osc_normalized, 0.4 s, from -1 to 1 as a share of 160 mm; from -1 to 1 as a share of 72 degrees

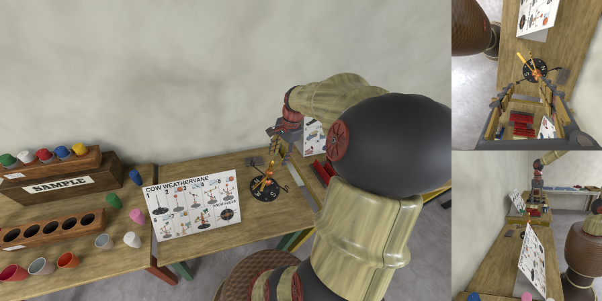R 458 -223 1146, 1 0 -100, 99 11 1, 60. Base. Camera 50 163 1741, 64 -23 -74, -33 -94 0

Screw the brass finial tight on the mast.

done
